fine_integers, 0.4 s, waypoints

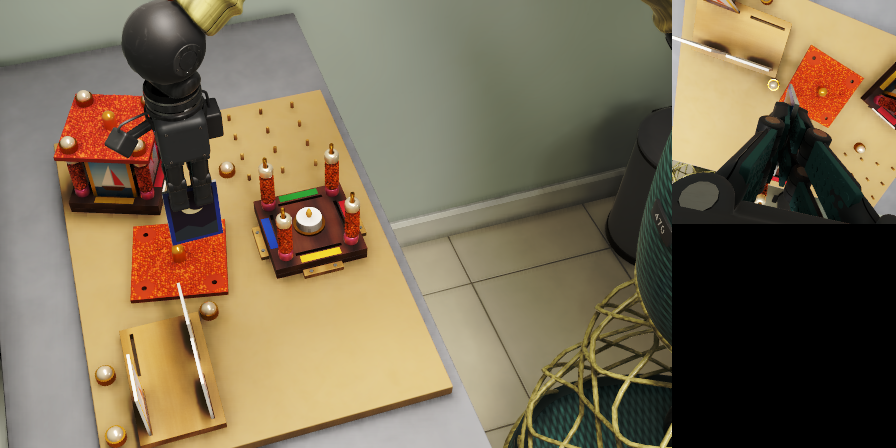R 787 -83 244, 1 0 -100, 22 -98 0, 3. Camera 691 693 1077, -7 -64 -76, -99 11 0
78725,-8303,24376,-31181,-3499,-92,331

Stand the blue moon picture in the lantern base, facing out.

73129,-13515,26181,-29820,9951,76,50
